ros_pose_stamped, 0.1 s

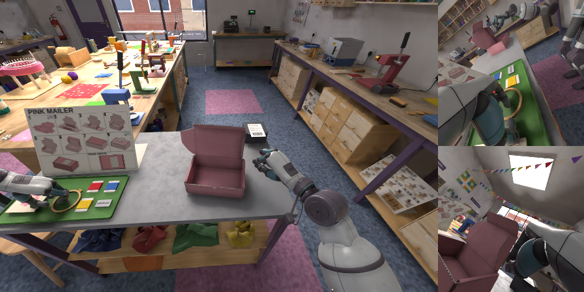R 617 -147 139, 68 40 -62, 54 30 78, 0, tips 20 47 154, 25 63 155, 9 54 93. L 521 638 12, 0 0 -100, -31 95 0, 14, tips 24 -34 133, 26 -83 135, 9 -54 92. Base. Head 0 42. Camera 198 0 602, 74 0 -67, 0 -100 0
right_pose: {position: {x: 0.6171, y: -0.1469, z: 0.1393}, orientation: {x: 0.454, y: 0.778, z: 0.380, w: 0.213}}
right_gripper: {position: 0.0000}
right_thumb: {thumb_x: 0.0201, thumb_y: 0.0473, thumb_z: 0.1539}
right_index: {index_x: 0.0255, index_y: 0.0629, index_z: 0.1545}
right_middle: {middle_x: 0.0087, middle_y: 0.0542, middle_z: 0.0927}
left_pose: {position: {x: 0.5211, y: 0.6382, z: 0.0117}, orientation: {x: -0.159, y: 0.987, z: -0.001, w: 0.001}}
left_gripper: {position: 0.0141}
left_thumb: {thumb_x: 0.0238, thumb_y: -0.0340, thumb_z: 0.1334}
left_index: {index_x: 0.0258, index_y: -0.0829, index_z: 0.1354}
left_middle: {middle_x: 0.0087, middle_y: -0.0540, middle_z: 0.0924}
base: {forward: 0.0000, left: 0.0000, turn_left: 0.000}
head: {pan: 0.000, tilt: 0.733}

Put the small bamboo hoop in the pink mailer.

right_pose: {position: {x: 0.6173, y: -0.1468, z: 0.1391}, orientation: {x: 0.454, y: 0.778, z: 0.380, w: 0.213}}
right_gripper: {position: 0.0005}
right_thumb: {thumb_x: 0.0210, thumb_y: 0.0506, thumb_z: 0.1529}
right_index: {index_x: 0.0244, index_y: 0.0648, index_z: 0.1549}
right_middle: {middle_x: 0.0085, middle_y: 0.0542, middle_z: 0.0920}
left_pose: {position: {x: 0.5223, y: 0.6383, z: 0.0052}, orientation: {x: -0.160, y: 0.987, z: 0.000, w: 0.001}}
left_thumb: {thumb_x: 0.0238, thumb_y: -0.0338, thumb_z: 0.1334}
left_index: {index_x: 0.0258, index_y: -0.0831, index_z: 0.1354}
left_middle: {middle_x: 0.0087, middle_y: -0.0540, middle_z: 0.0925}
base: {forward: 0.0001, left: 0.0001, turn_left: 0.000}
